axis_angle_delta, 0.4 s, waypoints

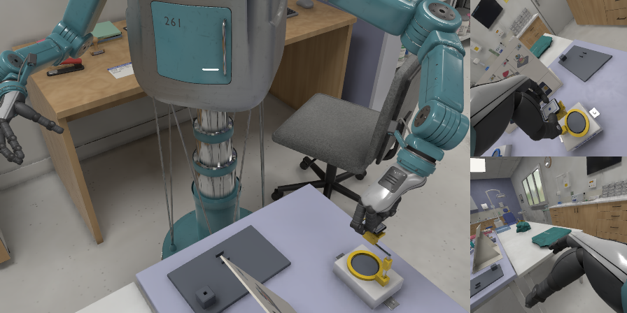R 427 -255 1024, 16 81 -57, 99 -15 6, 96, tips 15 -12 123, 21 106 124, 4 106 125. L 443 468 977, -1 4 -100, -78 63 3, 15, tips 17 -25 107, 18 -66 108, 6 -45 64. Base. Camera 1041 377 1594, -75 -22 -63, -27 96 -1

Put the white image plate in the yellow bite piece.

right position: 0.0 0.0 0.0
left position: -0.2 -0.1 -0.4; rotation: -0.77 0.60 -0.21 1.9; gripper: 0.0; thumb: 0.0 -0.3 -0.1; index: 0.1 0.5 -0.2; middle: 0.0 0.0 0.0
base: 0.0 0.0 0.0
